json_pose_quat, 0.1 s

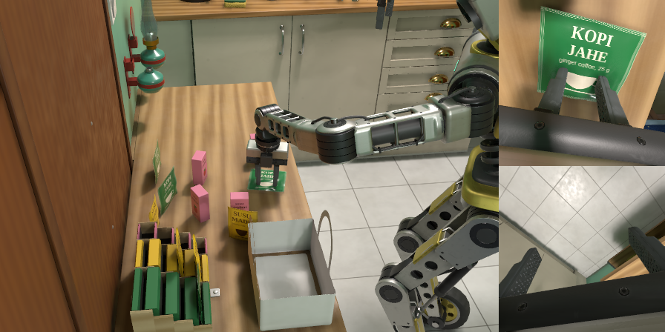R 380 -349 308, 0 0 -100, 0 100 0, 110. L 522 236 14, 0 0 -100, -95 -32 0, 36. Base. Camera 38 1347 949, 35 -73 -59, -90 -43 0
{"right": {"position": [0.380, -0.349, 0.308], "rotation": [0.001, 0.000, -1.000, 0.000], "gripper": 0.110}, "left": {"position": [0.522, 0.236, 0.014], "rotation": [0.002, -0.812, 0.584, -0.002], "gripper": 0.036}, "base": [0.000, 0.000, 0.000]}

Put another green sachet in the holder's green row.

{"left": {"position": [0.516, 0.233, 0.013], "rotation": [0.002, -0.749, 0.663, -0.002]}}
